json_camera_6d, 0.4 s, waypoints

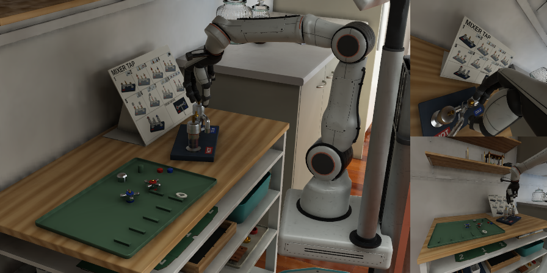R -18 -129 1968, 9 90 43, -53 -33 78, 40, tips 21 36 176, 34 97 178, 9 97 178, -14 57 94, -30 55 85. Base. Camera 857, 1 -92 -40
{"arm": {"position": [-0.018, -0.129, 1.968], "rotation": [-0.845, 0.294, -0.446, -0.527, -0.327, 0.784], "gripper": 0.040, "thumb": [0.021, 0.036, 0.176], "index": [0.034, 0.097, 0.178], "middle": [0.009, 0.097, 0.178], "ring": [-0.014, 0.057, 0.094], "little": [-0.030, 0.055, 0.085]}, "base": [0.000, 0.000, 0.000]}

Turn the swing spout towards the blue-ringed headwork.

{"arm": {"position": [-0.012, -0.130, 1.955], "rotation": [-0.990, 0.113, -0.089, -0.126, -0.384, 0.915], "gripper": 0.040, "thumb": [0.021, 0.036, 0.176], "index": [0.034, 0.097, 0.178], "middle": [0.009, 0.097, 0.178], "ring": [-0.014, 0.057, 0.093], "little": [-0.030, 0.055, 0.085]}, "base": [0.000, 0.000, 0.000]}
